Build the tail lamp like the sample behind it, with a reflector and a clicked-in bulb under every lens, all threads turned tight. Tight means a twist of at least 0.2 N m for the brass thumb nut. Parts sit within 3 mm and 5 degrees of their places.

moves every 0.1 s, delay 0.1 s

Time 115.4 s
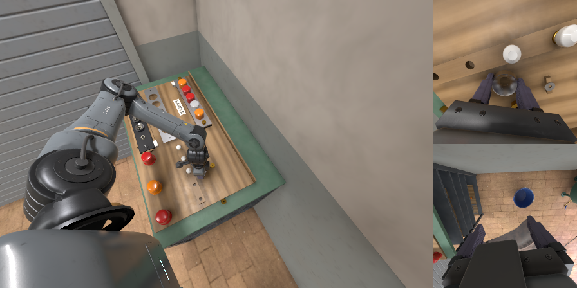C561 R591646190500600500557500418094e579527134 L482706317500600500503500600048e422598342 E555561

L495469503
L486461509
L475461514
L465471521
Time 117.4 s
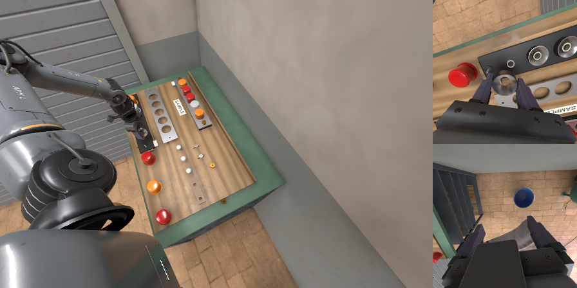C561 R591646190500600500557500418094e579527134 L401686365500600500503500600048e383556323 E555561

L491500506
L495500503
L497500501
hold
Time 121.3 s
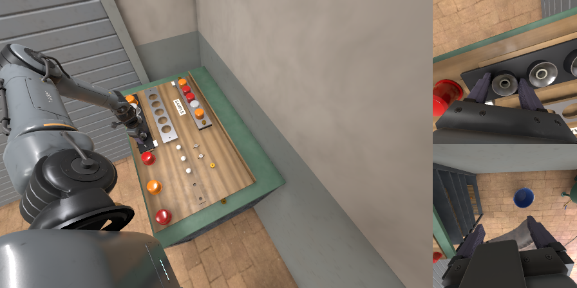C561 R591646190500600500557500418094e579527134 L396702367500600500503500600059e389566330 E555561

L517466495e485481485
L530469490e491483489
L541478486e498491496
L546488484e501501501
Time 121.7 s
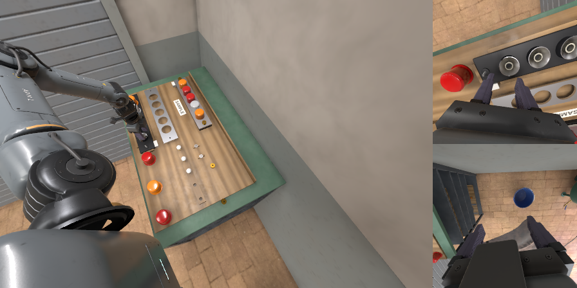C561 R591646190500600500557500418094e579528134 L404689365500600500503500600041e384559325 E555561

L548495484
L549499484
L549502484
L548503484
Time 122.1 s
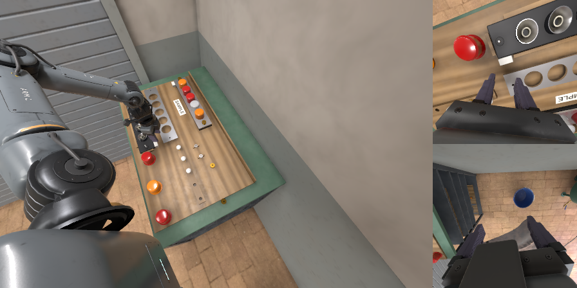C561 R591646190500600500557500418094e579527134 L425686358500600500503500600041e385561327 E555561

L544506485
L538509488
L527512491
L516513494
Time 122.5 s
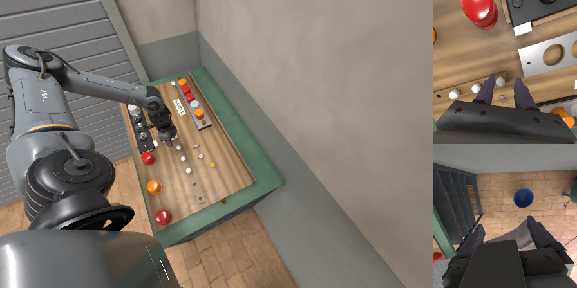C561 R591646190500600500557500418094e579527134 L445688351500600500503500600041e392569333 E555561

L507511497
L503508499
L501504500
hold
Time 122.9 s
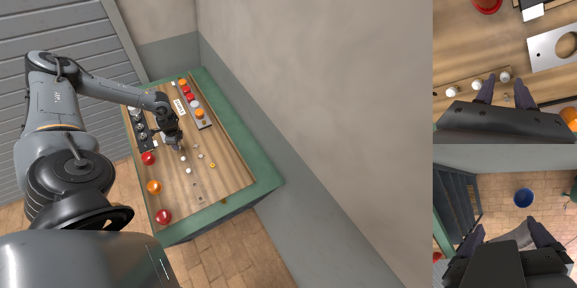C561 R591646190500600500557500418094e579527134 L449693350500600500503500600041e396573336 E555561

hold
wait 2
L500509501
L501518501
L501518500
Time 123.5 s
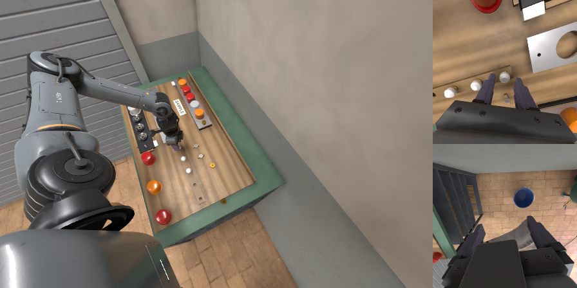C561 R590646190500600500557500418094e579527134 L449695350500600500503500600041e397574336 E555561

L500513499
L500506500
L500502500
hold
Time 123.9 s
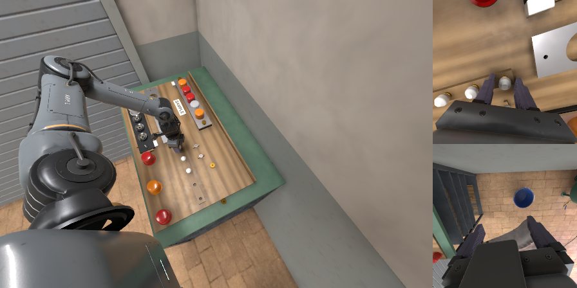C561 R590646190500600500557500418094e579527134 L450701350500600500503500600041e399577337 E555561

L500500500500500500460
L500500500500500500460
L500500500500500500460
hold
hold
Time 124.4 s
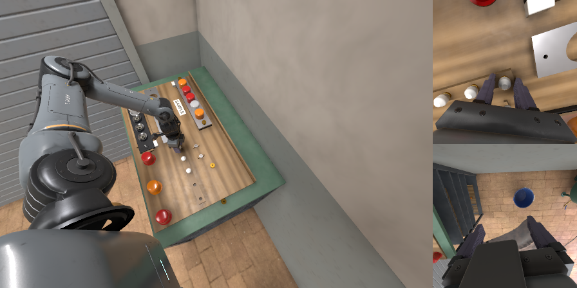C561 R591646190500600500557500418094e579527134 L450701350500600500503500600033e399578337 E555561

L500500500500500500474
hold
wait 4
L500490500
L499478501
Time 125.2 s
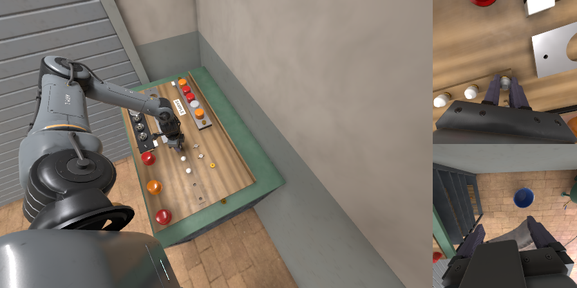C561 R591646190500600500557500418094e579527134 L450701350500600500503500600023e399578337 E555561

L491469506
L483466513500501500500
L470474522500503500500
L461485528500506500500
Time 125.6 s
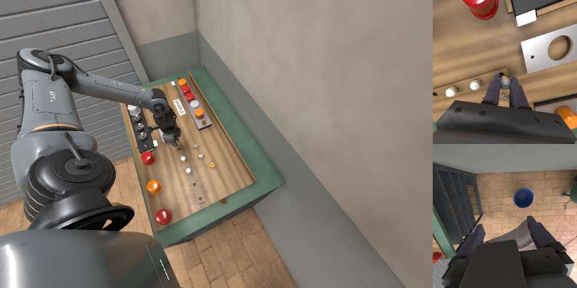C561 R590646190500600500557500418094e579527134 L446688353500600500504500600023e393570334 E555561

L457493531500508500500e488488490
L456498532500508500500e492493493
L456500532500507500500e493495494
L455500531500507500500
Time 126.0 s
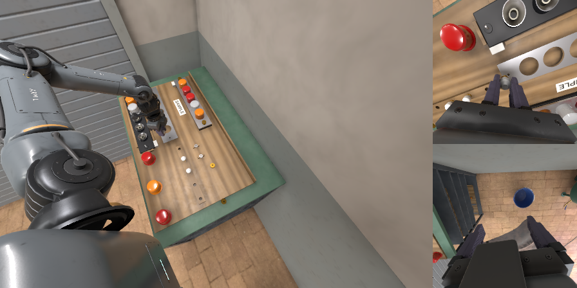C561 R590646190500600500557500418094e579527134 L428684366500600500515500599023e388563329 E555561

L456500532501507500500
L456500532500507501500
L456500532500508500500
L456500532501508500500
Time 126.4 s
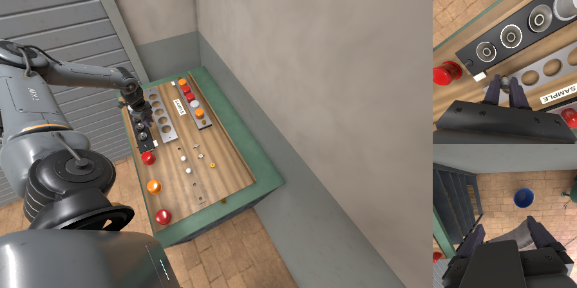C561 R590646190500600500557500418094e579527134 L407684380500600500525500597023e388563329 E555561

L458500530501507501500
L463500527500506501500
L471500521500505500500
L478500516501504500500
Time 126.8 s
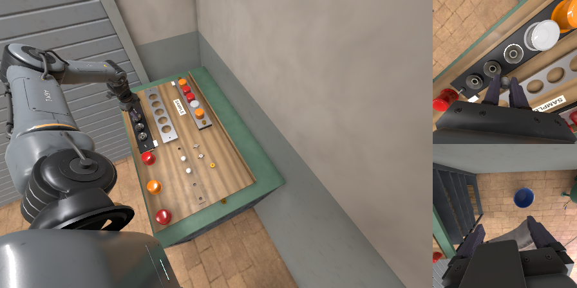C561 R591646190500600500557500418094e579527134 L389684393500600500536500593023e392568333 E555561

L485500511
L491500506500501501500
L495500504
L497500503500501500500
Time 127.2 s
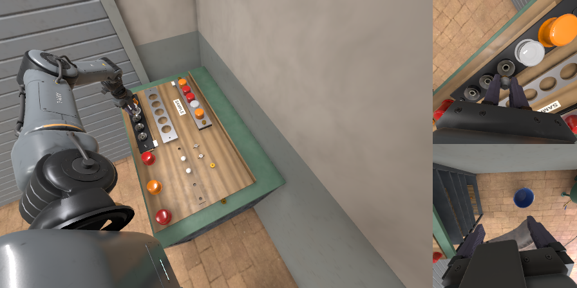C561 R591646190500600500557500418094e579527134 L382684399500600500540500592023e395573335 E555561

hold
hold
hold
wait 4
L499510501
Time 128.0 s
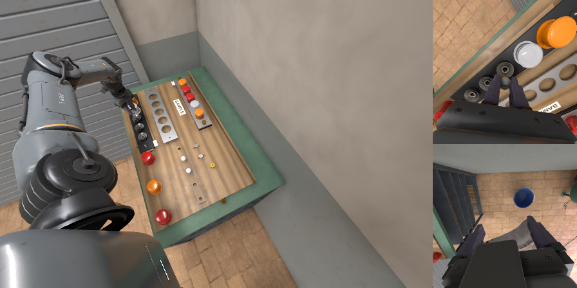C561 R591646190500600500557500418094e579527134 L381684399500600500541500591023e395574335 E555561

L498520501
L499520500
L499515500
L499511501
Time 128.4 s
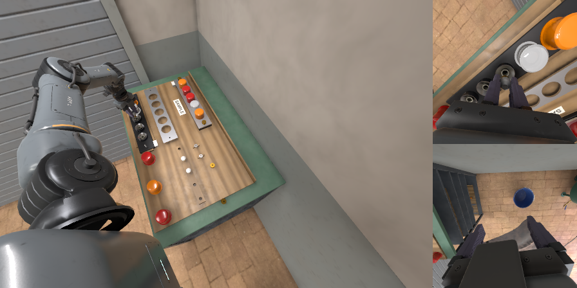C561 R591646190500600500557500418094e579527134 L381690399500600500541500591023e398579336 E555561

L500509500
L501507500
L501506500
L500508501
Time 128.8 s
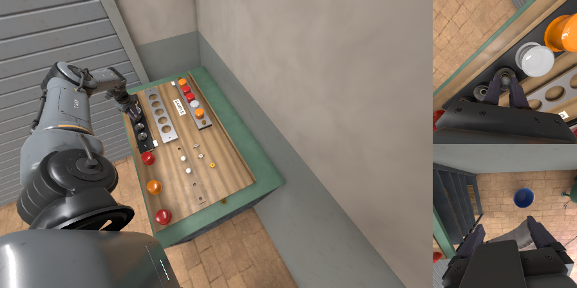C561 R591646190500600500557500418094e579527134 L380695400500600500541500591023e400582337 E555561

L499511500
L500512500
L500512500
L500512500
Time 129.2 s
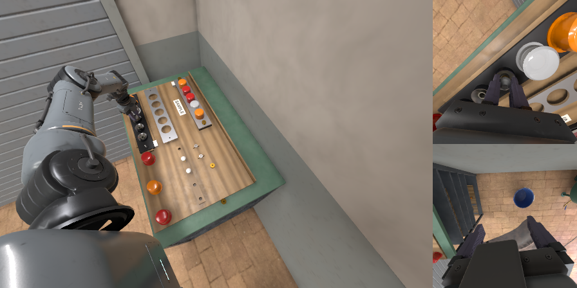C561 R591646190500600500557500418094e579527134 L380698400500600500540500591023e401585337 E555561

L500511500
L500505500
L500498500
L500497500
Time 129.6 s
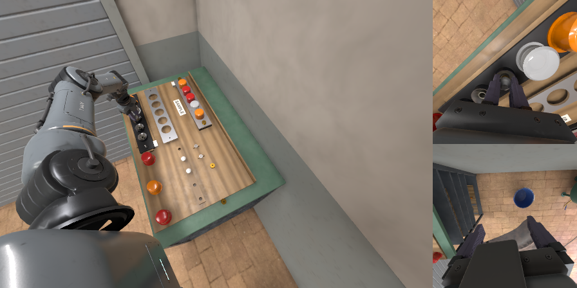C561 R591646190500600500557500418094e579528134 L380698400500600500540500592023e401585337 E555561

hold
hold
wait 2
L499498501
L499499501500500500510
